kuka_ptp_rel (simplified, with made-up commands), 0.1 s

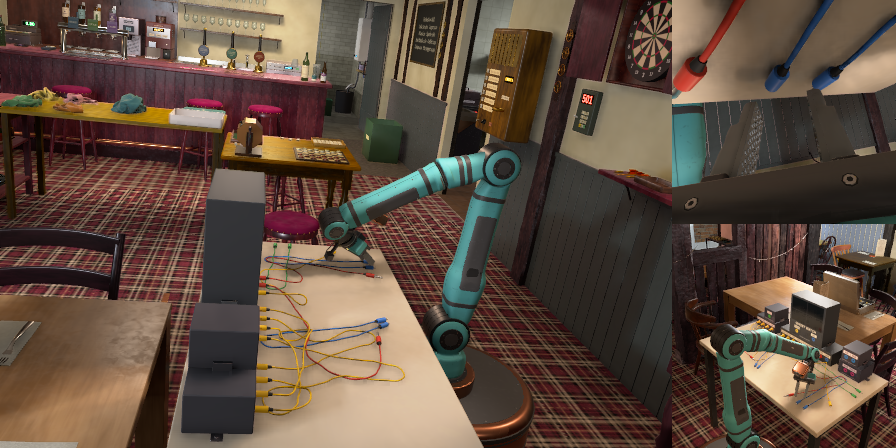R joints 13 -10 131 -24 101 152, 328 -153 41, -70 -26 -66, 34 -94 0, 37. Camera 1056 1527 767, -32 -89 -32, -95 30 12

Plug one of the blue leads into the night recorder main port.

PTP_REL {A1 -0.10, A2 0.58, A3 0.44, A4 -0.14, A5 -0.34, A6 0.52}
